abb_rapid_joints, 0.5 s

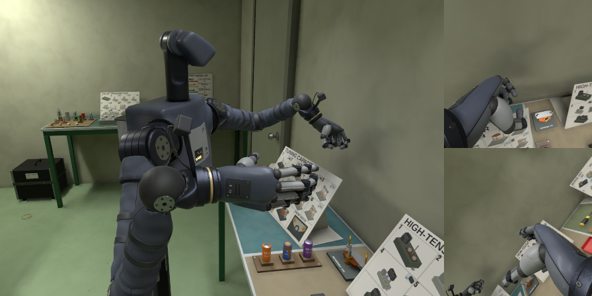R joints 13 36 44 129 91 -77 74, 423 -315 510, 32 95 -4, 95 -32 -1, 96, tips 15 -12 123, 21 106 124, 4 106 125, -13 107 122, -28 104 102. L joints 45 66 -27 120 61 -77 88, 544 284 357, 25 -55 -79, -84 -54 11, 17, tips 17 -25 106, 17 -69 108, 6 -44 74, -10 -40 66, -21 -38 59. Torso joints 837. Base. Camera 489 -833 711, -32 89 -32, 94 33 0
T_ROB_R: MoveAbsJ [12.7,35.9,44.4,129.4,91.0,-77.3,74.3], vmax, fine, tool0;
T_ROB_R: g_MoveTo 96.0;
T_ROB_R: Set_thumb [14.9,-12.0,123.1];
T_ROB_R: Set_index [21.1,105.6,124.2];
T_ROB_R: Set_middle [3.9,106.3,125.3];
T_ROB_R: Set_ring [-12.5,106.7,121.6];
T_ROB_R: Set_little [-28.1,104.4,102.2];
T_ROB_L: MoveAbsJ [45.1,66.0,-27.2,120.1,60.9,-76.8,87.9], vmax, fine, tool0;
T_ROB_L: g_MoveTo 16.6;
T_ROB_L: Set_thumb [16.6,-24.7,106.3];
T_ROB_L: Set_index [17.1,-69.1,107.9];
T_ROB_L: Set_middle [6.2,-43.6,74.2];
T_ROB_L: Set_ring [-10.0,-40.5,65.7];
T_ROB_L: Set_little [-21.4,-38.5,59.1];
Set_torso [837.4];
Set_base [0.0,0.0,0.0];

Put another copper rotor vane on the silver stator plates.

T_ROB_R: MoveAbsJ [12.9,36.1,44.3,129.4,90.9,-77.2,74.5], vmax, fine, tool0;
T_ROB_L: MoveAbsJ [36.6,72.9,-15.7,126.8,56.8,-73.9,75.9], vmax, fine, tool0;
T_ROB_L: g_MoveTo 16.7;
T_ROB_L: Set_thumb [16.7,-25.3,106.3];
T_ROB_L: Set_index [17.3,-68.5,107.1];
T_ROB_L: Set_middle [6.2,-43.5,73.9];
T_ROB_L: Set_ring [-10.0,-40.4,65.6];
T_ROB_L: Set_little [-20.9,-38.5,58.9];
Set_torso [836.5];
